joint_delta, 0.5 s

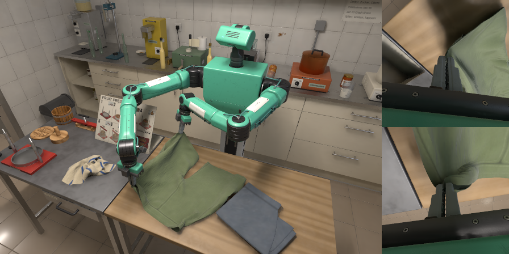R joints 88 35 -98 69 -90 79 -145, 735 -278 122, 4 0 -100, 0 100 0, 3. L joints 86 -14 -94 106 -107 85 -101, 318 -228 161, 15 -15 -98, 67 74 -1, 2. Torso joints 648. Camera 1311 291 985, -74 -34 -58, -41 91 0

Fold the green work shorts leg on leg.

R522442513475508525663502 L534592567588587575617502 T497
